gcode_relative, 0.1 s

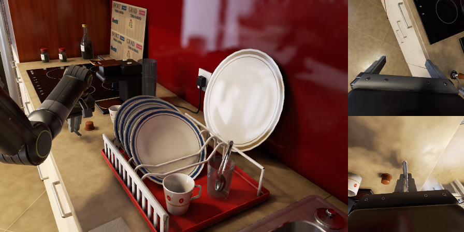R 603 -129 41, 20 30 -93, -83 56 0, 9. L 626 234 133, 48 0 -87, 30 -94 16, 110. Camera -176 -661 517, 88 21 -43, 25 -97 3

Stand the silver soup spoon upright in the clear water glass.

T1 G91 G1 X-1.9 Y-3.5 Z9.0 A-0.8 B-1.1 C1.5 S0.1
